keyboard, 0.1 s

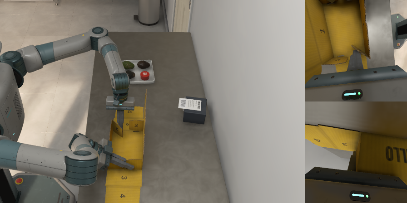R -44 1286 924, 83 56 -1, 1 0 100, 2. L -103 1271 1140, -1 98 -17, -100 -1 1, 0. Base. Camera 1316, 3 69 72, 100 -4 0

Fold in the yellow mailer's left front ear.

R> x2 L> a9 f2 s7
